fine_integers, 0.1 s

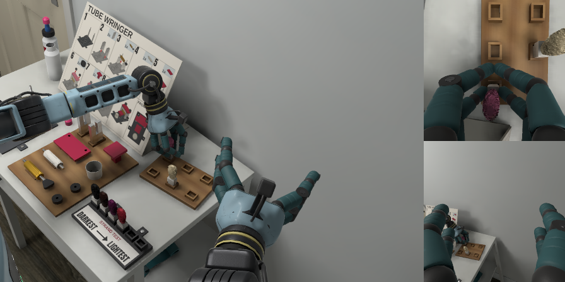R 472 -168 491, 78 62 -7, 61 -78 -13, 112, tips 19 -66 131, 19 66 131, -19 66 131, -19 -66 131. L 605 293 56, 16 -39 -91, -93 -37 0, 0, tips 19 6 130, 19 -7 130, -19 -16 131, -19 13 131. Base. Camera 123 -477 980, 45 56 -69, 83 -56 8
47163,-16773,49127,-19046,-5258,-16897,11170,1857,-6584,13116,1857,6570,13121,-1857,6570,13121,-1857,-6569,13122,60472,29321,5600,23622,-15996,5271,0,1858,642,13025,1857,-710,13042,-1857,-1573,13097,-1857,1274,13108,0,0,0

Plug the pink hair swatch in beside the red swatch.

47139,-16770,49138,-19037,-5263,-16910,11170,1857,-6583,13116,1857,6567,13123,-1857,6567,13123,-1857,-6567,13123,59336,28339,9122,23540,-16087,5238,0,1858,428,13000,1857,-410,12904,-1857,-1095,12973,-1857,723,12893,-8,-6,-3
